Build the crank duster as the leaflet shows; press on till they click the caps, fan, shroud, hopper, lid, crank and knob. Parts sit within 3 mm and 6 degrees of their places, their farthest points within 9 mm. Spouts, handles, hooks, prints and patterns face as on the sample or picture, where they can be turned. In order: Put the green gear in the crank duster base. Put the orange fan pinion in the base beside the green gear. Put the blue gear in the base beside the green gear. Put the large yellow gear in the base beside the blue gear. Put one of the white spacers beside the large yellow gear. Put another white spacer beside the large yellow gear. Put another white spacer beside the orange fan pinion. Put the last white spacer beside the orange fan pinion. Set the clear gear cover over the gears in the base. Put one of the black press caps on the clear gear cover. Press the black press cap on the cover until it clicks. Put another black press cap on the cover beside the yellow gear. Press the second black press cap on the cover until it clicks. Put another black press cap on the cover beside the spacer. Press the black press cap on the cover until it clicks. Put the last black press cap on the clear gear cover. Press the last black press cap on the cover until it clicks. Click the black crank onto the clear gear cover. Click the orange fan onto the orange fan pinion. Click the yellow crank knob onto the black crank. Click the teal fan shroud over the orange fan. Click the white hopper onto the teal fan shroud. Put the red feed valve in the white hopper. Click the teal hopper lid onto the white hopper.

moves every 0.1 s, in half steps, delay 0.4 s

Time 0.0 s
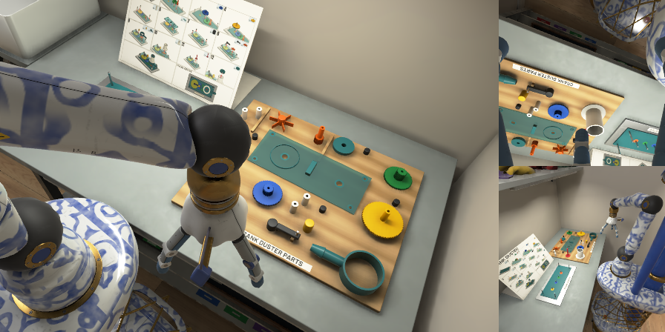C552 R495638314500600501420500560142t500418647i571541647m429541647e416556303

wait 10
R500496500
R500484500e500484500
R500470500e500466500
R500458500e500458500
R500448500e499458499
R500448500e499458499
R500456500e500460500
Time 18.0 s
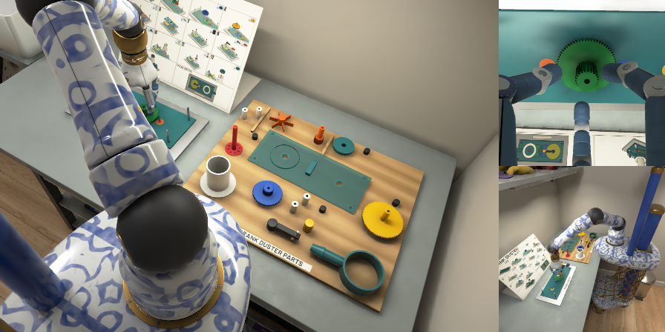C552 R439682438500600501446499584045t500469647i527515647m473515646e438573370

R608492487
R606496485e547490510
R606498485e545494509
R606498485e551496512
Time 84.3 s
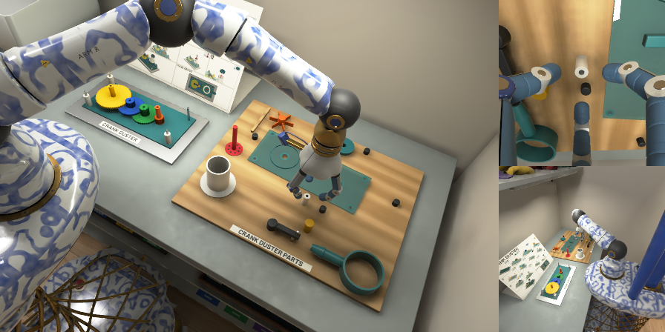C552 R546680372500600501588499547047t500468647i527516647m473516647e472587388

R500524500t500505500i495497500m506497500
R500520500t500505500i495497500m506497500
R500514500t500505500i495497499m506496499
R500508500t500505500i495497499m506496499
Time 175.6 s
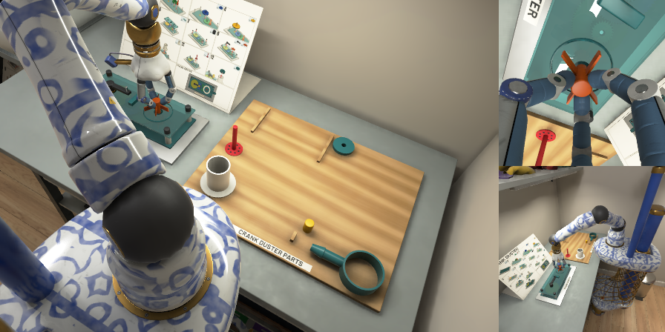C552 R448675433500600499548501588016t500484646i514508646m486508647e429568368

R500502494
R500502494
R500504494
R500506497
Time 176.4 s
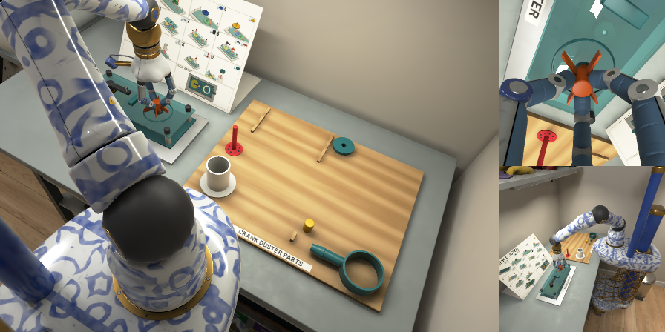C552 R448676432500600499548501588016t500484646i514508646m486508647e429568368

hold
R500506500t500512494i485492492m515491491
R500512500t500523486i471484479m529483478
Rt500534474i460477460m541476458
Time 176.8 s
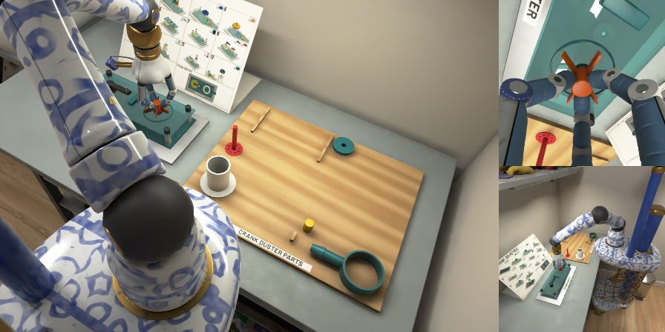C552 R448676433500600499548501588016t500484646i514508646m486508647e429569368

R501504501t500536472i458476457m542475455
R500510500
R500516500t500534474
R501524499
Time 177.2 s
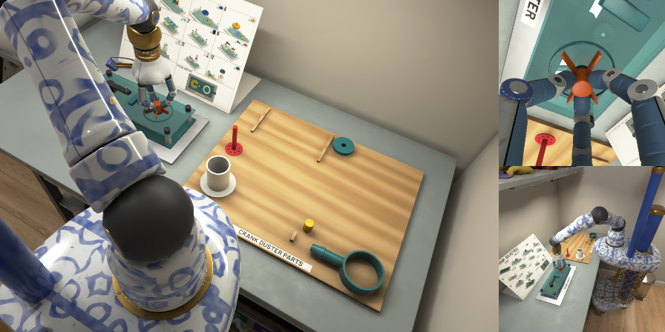C552 R448678433500600499548501588015t500485646i513507646m486508646e429570369

R500530500
R500534500i459476456
R501538501
hold
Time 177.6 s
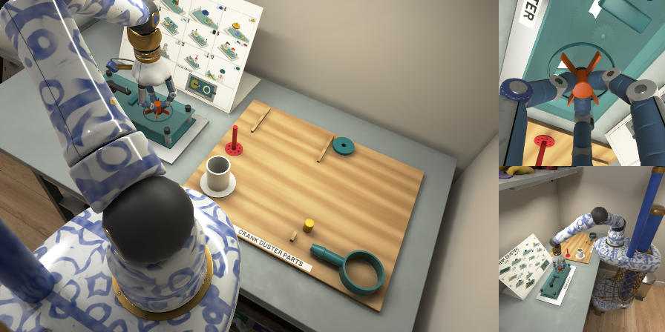C552 R448678433500600500548500588013t500486644i513507646m487508646e429570369

R500534500i459477458m541476457
R501524499
R501514499
R501512499
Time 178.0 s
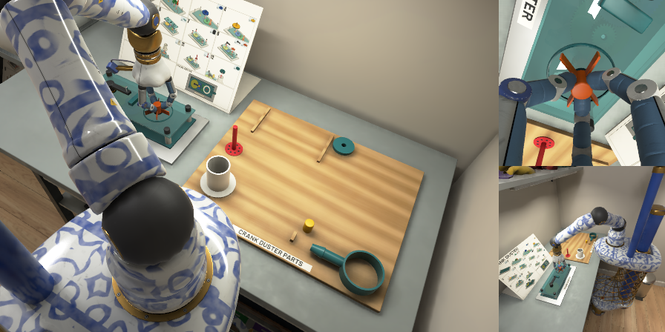C552 R448679433500600500548500588013t500485644i512506644m487508645e429570370

hold
hold
R501508499t500519490i476487483m525485483
R501504499t500499500i499500500m501500500
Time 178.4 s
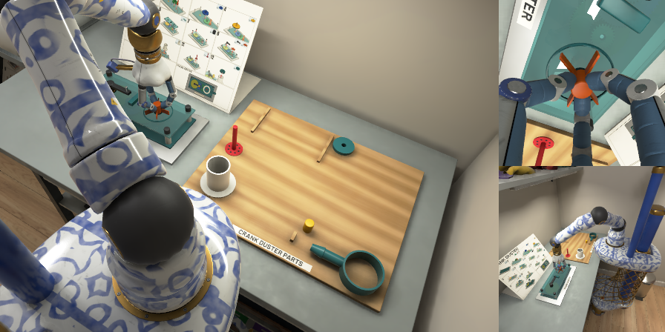C552 R448679433500600500548500588012t500485644i512506644m487508645e429570369

R501504499i500501500m499500500
R500502500t500499500i500501500m499500500
R500500500t500499499i500501499m499500499
R501494499t500498499i500501499m499501499e493502496
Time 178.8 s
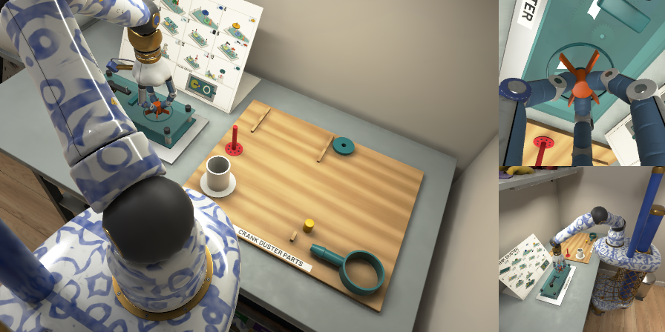C552 R448678433500600500548500588012t500485644i512505645m488509645e429569369

R504476496i501502499m499501499
R510456490
R531446475t500499501i502502501m498501501
R553448457t500498502i503502502m497501501
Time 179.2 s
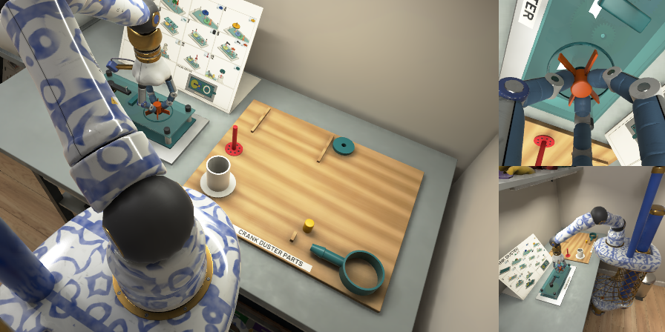C552 R448678433500600499548501588018t500482645i515506645m485509646e429570369

R566462444t500498502i503503502m497501501
R576478437t500498501i503502501e527458476
R578492434
R578502434t500499500m499500500
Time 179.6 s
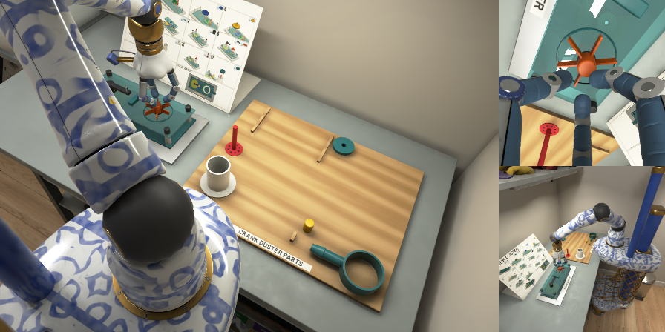C552 R452670430500600500548500588021t500481644i516508644m484510645e430564365

R581506434i501501500
R581508434e540476498
R578508434499498499500e541480499
R578508434e545482500
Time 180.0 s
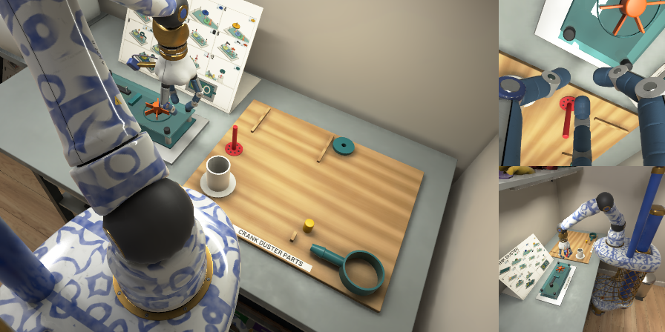C552 R468664417500600500548500588028t500478646i519511646m481511646e437553360

R580510433e549484502
R578510434500500500500e554486503
R577508436e554488503
R577508436500498500500t500499500e557492503
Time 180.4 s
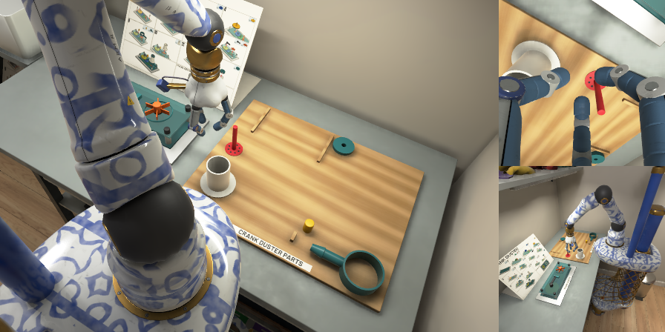C552 R486666403500600500548500588029t500478646i520512646m481511646e447547359

R577508436
R580508436
R580508436
R578508434
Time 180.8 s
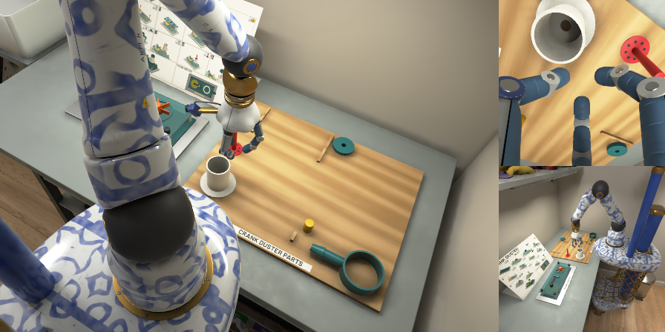C552 R504668389500600500547500588029t500478646i520512646m481511646e460543359

R578510434e566508505
R578512434e566512505
R576522440500498497500e572518505
R567532445
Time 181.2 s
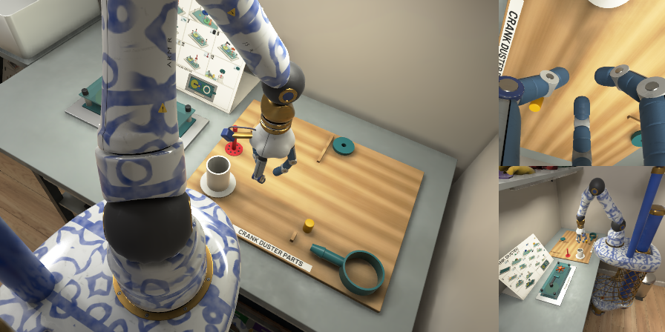C552 R522670375500600501546500589030t500477646i520512646m481511646e475542359

R544538462
R523538480500500500500
R507524493
R501506499
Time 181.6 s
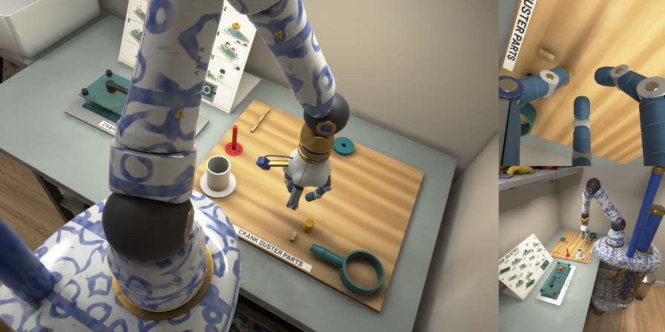C552 R539673360500600501546499589030t500477646i520512646m481511646e491545360

hold
hold
R500514500
R500528500
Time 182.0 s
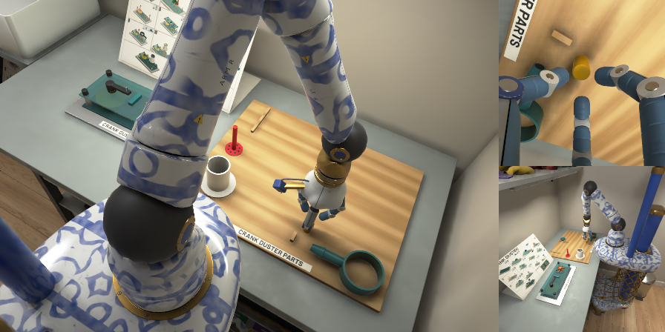C552 R546681355500600501546499589030t500477646i520512646m481511646e502550361

R500532500
R500530500
R500522500
R500514500
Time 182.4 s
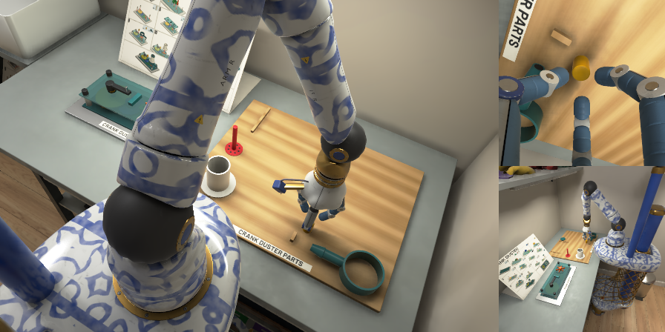C552 R546682355500600501546499589030t500477646i520512646m481511646e503550362

R500506500
hold
hold
Rt500502500i498499500m501499500
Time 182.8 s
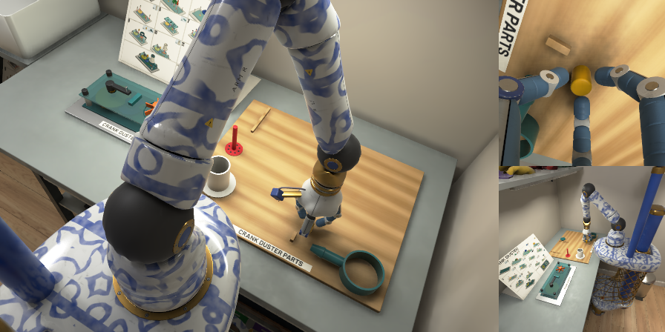C552 R546688355500600501546499589030t500477646i520512646m481511646e508554363

Rt500504500i496498500m503498500
hold
Rt500504500i496498500m503498500
Rt500504500i496498500m503498500
Rt500504500i496498500m503498500
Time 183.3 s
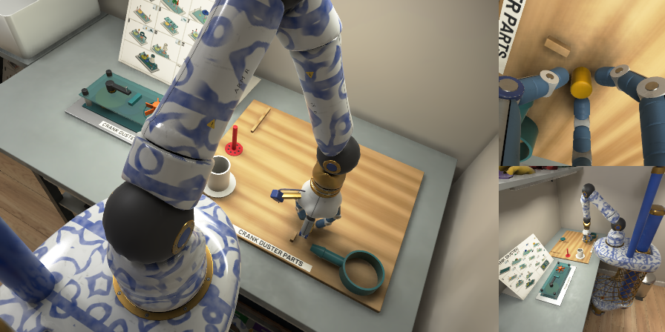C552 R546689355500600501546499589029t500477646i520511646m481511646e508554363

Rt500499500i499499500m504498500
Rt500502499i497498498m503498498
Rt500505497i493496496m506497496
hold
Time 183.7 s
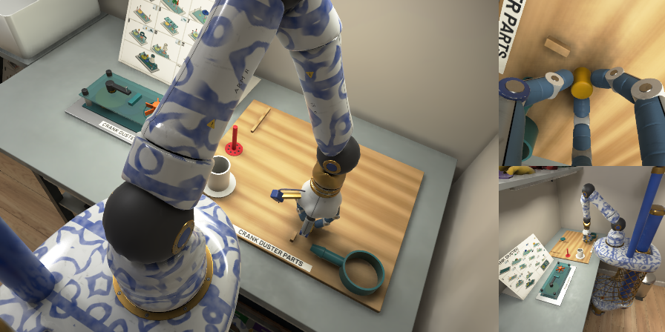C552 R546689355500600501546499589020t500482646i516509646m484509646e508554363

Rt500505498i494497497
Rm505497498
hold
hold
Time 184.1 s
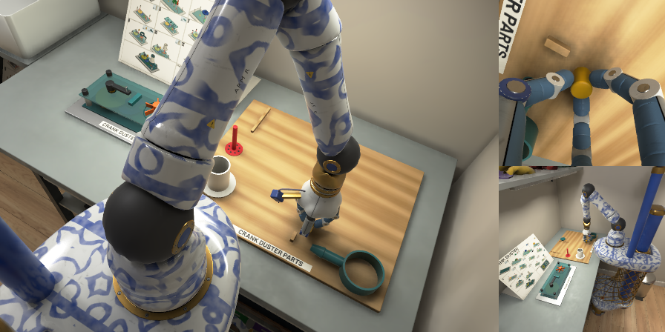C552 R546689355500600501546499589018t500483646i515508646m485508646e508554363

R499482501
R494460506e458478502
R477440517499500499500e432466499
R459428532e414454489
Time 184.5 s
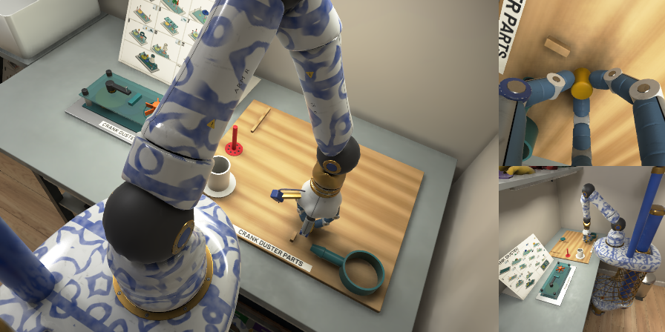C552 R546689355500600501546499589017t500483646i514509646m485508646e508554363

R442436543e407458485
R427448554e404468485
R423462562e411478486
R417472564e418484488
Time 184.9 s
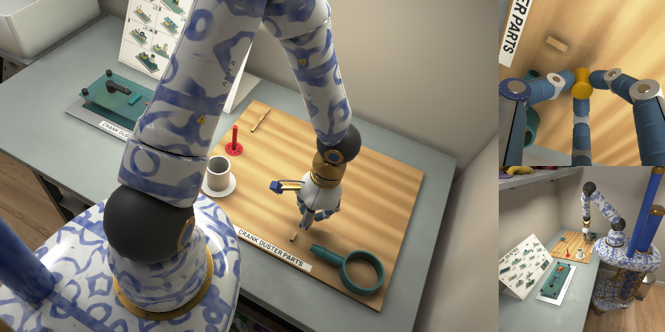C552 R544681357501600501546499589017t500483646i514509646m485508646e500549362

R415480564e425492489
R416486566e432498491
R416490566e438502494
R416492566e441506494
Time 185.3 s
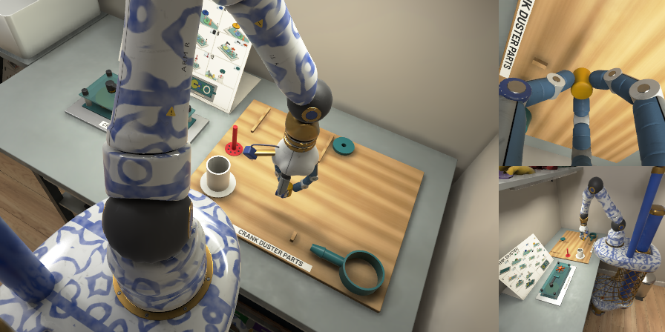C552 R529669368501600500546499589017t500483646i514509646m485508646e479541358

R415492567e442508495
R416490566e445512495
R416490566e448514498
R416492566e451516498
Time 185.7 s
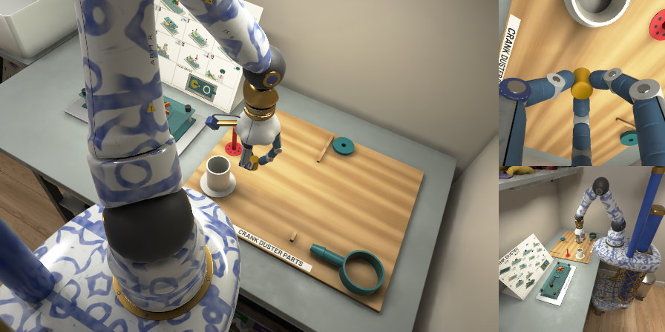C552 R509665382501600500546499589017t500483646i514509646m485508646e463541356

R417492564e455520500
R416492566e456522501
R415490567e458524505
R416492566e460528508
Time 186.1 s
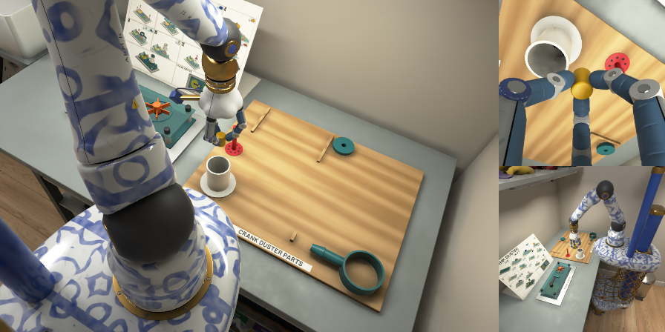C552 R490663397501600500546500589017t500483646i514509646m485508646e449543355

R417492564i495496497e463530511
R417492567e467532512
R417492567503500503500e470536515
R416492569e472540517
